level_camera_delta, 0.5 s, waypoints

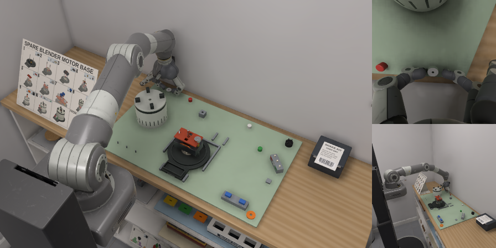R -105 1179 1319, 3 100 6, -86 0 51, 34, tips 0 -30 158, 30 125 157, 0 27 160, -30 125 157. Base. Camera 1197, -2 73 68, 100 2 0

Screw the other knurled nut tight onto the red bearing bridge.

R500504500500500500491t500505500i500501500m500495500r500500500
